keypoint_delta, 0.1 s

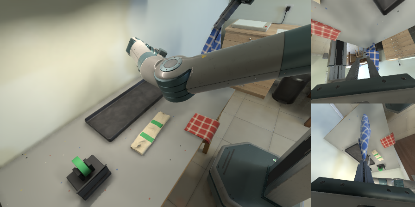R 280 214 761, -59 79 -16, 20 -4 -98, 2. L 117 393 677, 84 53 13, -17 4 98, 29. Base. Camera 1378, -3 67 74, 100 5 0

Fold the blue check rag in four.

R500501501501500494499500503 L526507537512495477500492467 B500500500
